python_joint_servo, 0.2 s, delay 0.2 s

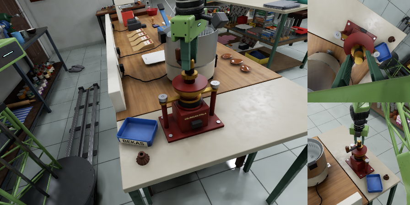R joints 3 48 104 0 28 -150, 862 -47 237, 0 0 -100, -55 -83 0, 36. Torso joints 875. Base. Camera 788 -480 461, -8 78 -62, 99 0 -13
arm.servo_j([0.059, 0.839, 1.808, 0.006, 0.497, -2.620])
arm.gripper.move(0.036)
torso.move(0.875)
base.move(0.000, 0.000, 0.000)

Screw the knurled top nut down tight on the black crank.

arm.servo_j([0.059, 0.839, 1.808, 0.004, 0.497, -2.926])
arm.gripper.move(0.019)
